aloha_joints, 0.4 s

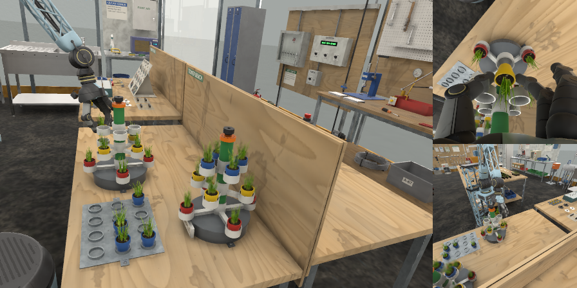R joints 13 12 -11 133 -20 25 -30, 500 -246 982, 11 -25 -96, 91 41 0, 41, tips 0 -33 176, 30 100 173, 0 31 178, -30 100 173. Torso joints 476. Camera -15 -1368 1408, 69 62 -37, 69 -72 10
[0.231, 0.201, -0.191, 2.318, -0.356, 0.442, -0.528, 0.27, 0.000, -0.033, 0.176, 0.030, 0.100, 0.173, 0.000, 0.031, 0.178, -0.030, 0.100, 0.173, 0.476]

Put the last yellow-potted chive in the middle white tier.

[0.239, 0.234, -0.197, 2.319, -0.358, 0.401, -0.524, 0.17, 0.000, -0.028, 0.175, 0.030, 0.100, 0.173, 0.000, 0.024, 0.176, -0.030, 0.100, 0.173, 0.476]
